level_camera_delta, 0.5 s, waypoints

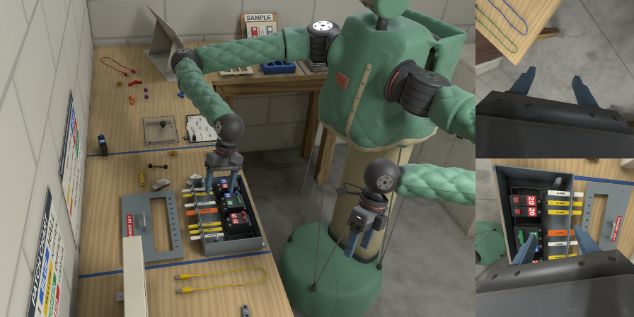R -11 983 1139, -12 95 -28, -87 -24 -43, 72. L 356 904 835, -15 95 -26, 70 29 65, 73. Base. Camera 1137, 3 60 80, 100 -5 0

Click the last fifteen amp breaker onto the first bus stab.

R343496626516451529503 L500500500500500500500 B500500500
